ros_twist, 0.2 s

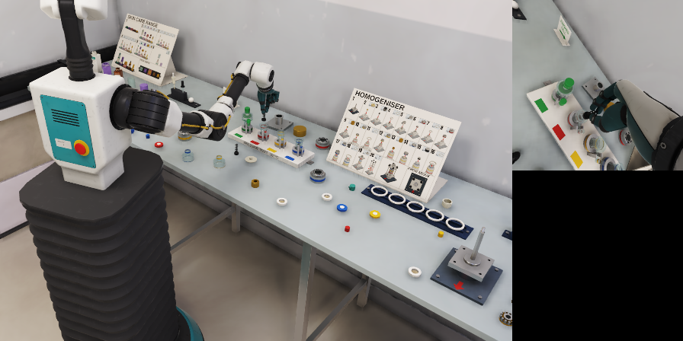R 688 -291 153, 0 0 -100, 100 9 0, 5, tips 15 35 124, 23 55 125, 7 55 125, -10 41 61, -22 40 56. Base. Camera -993 -837 1017, 79 27 -55, 34 -94 2

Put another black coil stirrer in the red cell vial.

twist: {linear: {x: 0.000, y: 0.002, z: 0.002}, angular: {x: 0.02, y: -0.01, z: -0.01}}
gripper: {position: 0.000}
thumb: {thumb_x: 0.000, thumb_y: 0.000, thumb_z: 0.000}
index: {index_x: 0.000, index_y: 0.000, index_z: 0.000}
middle: {middle_x: 0.000, middle_y: 0.000, middle_z: 0.000}
ring: {ring_x: 0.000, ring_y: 0.000, ring_z: 0.000}
little: {little_x: 0.000, little_y: 0.000, little_z: 0.000}
cmd_vel: {linear: {x: 0.000, y: 0.000}, angular: {z: 0.00}}
